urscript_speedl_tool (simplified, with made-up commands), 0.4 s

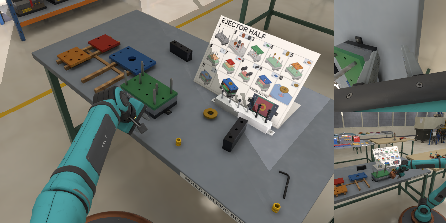R -82 739 707, 35 84 42, -48 55 -69, 40. Base. Camera 793, 0 69 72, 100 -1 0

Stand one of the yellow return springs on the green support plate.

speedl(in_tool([0.131, -0.016, 0.024, -0.58, -0.08, -0.12]), a=5)
rq_move(163)
set_base([0.000, 0.000, 0.000])
